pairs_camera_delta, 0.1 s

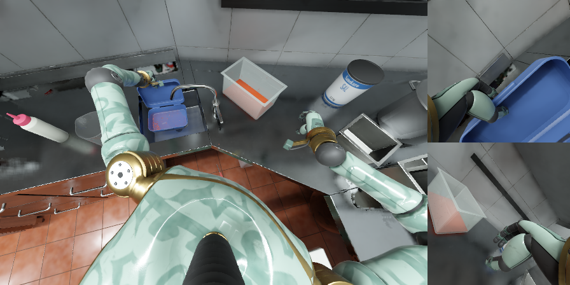R 309 -64 508, 12 3 99, 30 -95 -1, 30, tips 13 18 104, 18 60 106, 3 60 105. L -291 -287 718, 3 23 97, 22 95 -23, 0, tips 14 -32 104, 18 -43 105, 4 -45 105. Camera 1472, 0 -38 -92

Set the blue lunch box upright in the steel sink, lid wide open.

R: position x=-1 y=+1 z=-1 rotation rx=+0.1 ry=+0.0 rz=+0.0 grip=+1 thumb thumb_x=+0 thumb_y=-1 thumb_z=+0 index index_x=+0 index_y=-1 index_z=+0 middle middle_x=+0 middle_y=+0 middle_z=+0 | L: position x=+2 y=+33 z=+13 rotation rx=+3.5 ry=+4.3 rz=+1.9 thumb thumb_x=+1 thumb_y=-13 thumb_z=-4 index index_x=-2 index_y=+16 index_z=-8 middle middle_x=+0 middle_y=+5 middle_z=-3
